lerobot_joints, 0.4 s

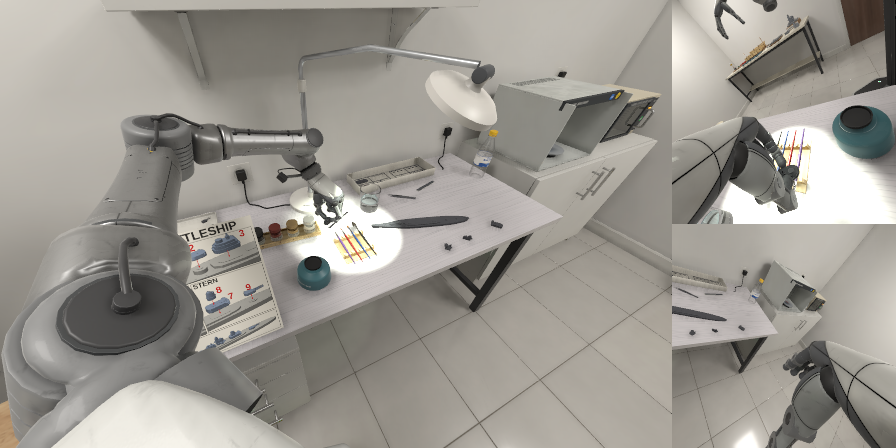R joints 53 68 -25 127 65 -98 58, 603 -301 356, 0 0 -100, 100 0 0, 104, tips 9 -10 133, 25 112 135, 7 113 135, -11 113 131. L joints 64 75 -74 83 131 -63 -78, 618 417 107, 1 0 -100, -8 100 0, 4, tips 17 -36 122, 18 -65 123, 7 -47 75, -11 -44 66. Torso joints 674. Base. Head 34 41. Camera 125 48 631, 62 43 -66, 57 -82 0
{"right_j1.pos": 53.5, "right_j2.pos": 67.6, "right_j3.pos": -24.8, "right_j4.pos": 127.1, "right_j5.pos": 65.2, "right_j6.pos": -98.2, "right_j7.pos": 58.2, "right_grip.pos": 100, "right_thumb_x.pos": 8.8, "right_thumb_y.pos": -10.0, "right_thumb_z.pos": 133.1, "right_index_x.pos": 24.9, "right_index_y.pos": 112.2, "right_index_z.pos": 134.9, "right_middle_x.pos": 6.5, "right_middle_y.pos": 112.7, "right_middle_z.pos": 135.3, "right_ring_x.pos": -11.4, "right_ring_y.pos": 113.1, "right_ring_z.pos": 131.3, "left_j1.pos": 64.4, "left_j2.pos": 75.5, "left_j3.pos": -73.8, "left_j4.pos": 83.1, "left_j5.pos": 131.0, "left_j6.pos": -63.2, "left_j7.pos": -78.2, "left_grip.pos": 4, "left_thumb_x.pos": 17.2, "left_thumb_y.pos": -35.8, "left_thumb_z.pos": 122.4, "left_index_x.pos": 18.5, "left_index_y.pos": -65.4, "left_index_z.pos": 123.2, "left_middle_x.pos": 7.1, "left_middle_y.pos": -47.5, "left_middle_z.pos": 75.1, "left_ring_x.pos": -10.9, "left_ring_y.pos": -44.5, "left_ring_z.pos": 66.3, "t1.pos": 674.3, "forward.pos": 0.0, "left.pos": 0.0, "turn_left.pos": 0.0, "pan.pos": 34.5, "tilt.pos": 41.2}

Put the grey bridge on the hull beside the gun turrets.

{"right_j1.pos": 52.8, "right_j2.pos": 67.6, "right_j3.pos": -24.8, "right_j4.pos": 127.4, "right_j5.pos": 64.8, "right_j6.pos": -97.9, "right_j7.pos": 58.3, "right_grip.pos": 100, "right_thumb_x.pos": 8.8, "right_thumb_y.pos": -9.9, "right_thumb_z.pos": 133.1, "right_index_x.pos": 24.9, "right_index_y.pos": 112.2, "right_index_z.pos": 134.9, "right_middle_x.pos": 6.5, "right_middle_y.pos": 112.7, "right_middle_z.pos": 135.4, "right_ring_x.pos": -11.4, "right_ring_y.pos": 113.0, "right_ring_z.pos": 131.4, "left_j1.pos": 66.1, "left_j2.pos": 67.9, "left_j3.pos": -73.5, "left_j4.pos": 81.0, "left_j5.pos": 129.1, "left_j6.pos": -71.4, "left_j7.pos": -86.8, "left_grip.pos": 1, "left_thumb_x.pos": 17.0, "left_thumb_y.pos": -37.9, "left_thumb_z.pos": 121.7, "left_index_x.pos": 18.2, "left_index_y.pos": -63.5, "left_index_z.pos": 122.3, "left_middle_x.pos": 7.0, "left_middle_y.pos": -47.1, "left_middle_z.pos": 75.5, "left_ring_x.pos": -10.9, "left_ring_y.pos": -44.0, "left_ring_z.pos": 66.6, "t1.pos": 679.2, "forward.pos": -0.1, "left.pos": 0.0, "turn_left.pos": 0.0, "pan.pos": 34.5, "tilt.pos": 41.3}
